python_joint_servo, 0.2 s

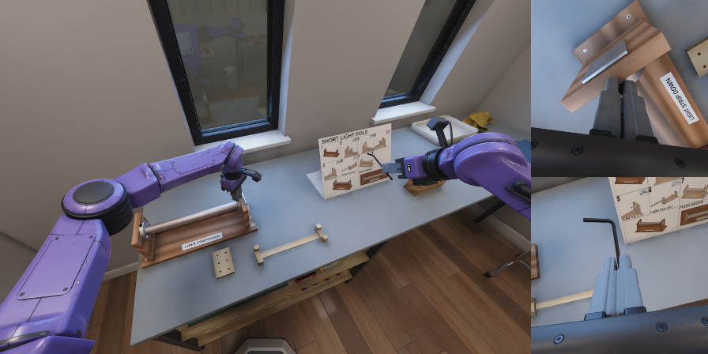R joints 124 89 71 122 -77 -71 -140, 532 -347 396, 68 18 -71, 25 -97 0, 3. L joints 91 20 75 65 70 92 -99, 608 112 175, 0 0 -100, -90 44 0, 7. Torso joints 841. Base. Head 0 45. Camera 131 0 759, 71 0 -71, 0 -100 0
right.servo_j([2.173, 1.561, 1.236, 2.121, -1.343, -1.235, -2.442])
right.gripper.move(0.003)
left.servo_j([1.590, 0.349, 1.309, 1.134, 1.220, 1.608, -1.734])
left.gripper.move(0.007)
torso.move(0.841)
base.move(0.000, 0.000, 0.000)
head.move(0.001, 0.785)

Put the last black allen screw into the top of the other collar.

right.servo_j([2.172, 1.560, 1.235, 2.120, -1.344, -1.234, -2.441])
right.gripper.move(0.000)
left.servo_j([1.597, 0.345, 1.292, 1.130, 1.239, 1.596, -2.265])
left.gripper.move(0.000)
